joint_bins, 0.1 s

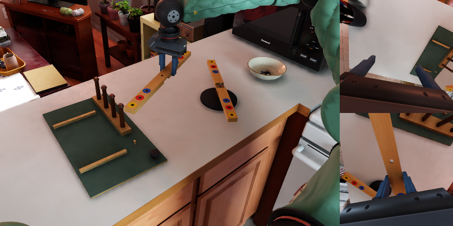R joints 125 36 -112 106 -64 83 -47, 723 -101 1099, 0 0 -100, 94 35 0, 33. L joints 132 52 -117 75 112 -103 20, 826 523 1244, 0 0 -100, 0 -100 0, 110. Torso joints 556. Camera 44 547 1655, 56 -55 -62, -69 -73 2

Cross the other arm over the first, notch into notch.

131 134 125 133 127 128 140 54 128 128 128 128 128 128 128 255 128
